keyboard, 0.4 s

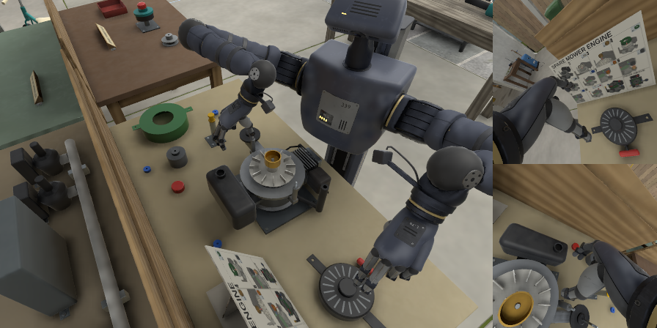R -57 641 637, 9 100 1, -96 9 -27, 75, tips 15 2 124, 24 92 125, 6 92 125, -10 40 66, -21 39 60. L 226 565 223, 0 100 0, 67 0 74, 96, tips 15 12 123, 23 -106 124, 6 -106 125, -10 -40 66, -21 -39 60. Base. Camera 1639, -3 76 65, 100 4 0

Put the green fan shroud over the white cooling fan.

R> a70 w61 i1 e6 l2 x1
